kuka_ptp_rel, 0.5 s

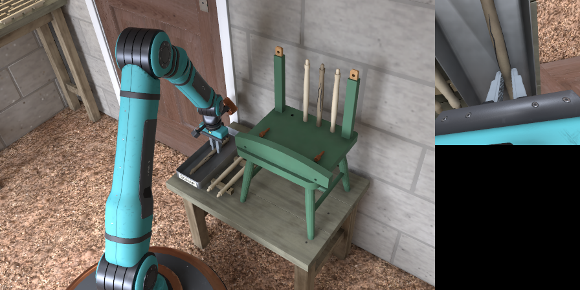R joints 1 31 115 0 34 20, 751 -8 18, 0 0 -100, 35 94 0, 16. Camera -439 -550 1242, 67 30 -68, 32 -94 -11

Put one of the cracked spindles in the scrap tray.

PTP_REL {A1 -0.13, A2 -0.04, A3 0.18, A4 -0.67, A5 -0.30, A6 0.70}
GRIP(33.0)
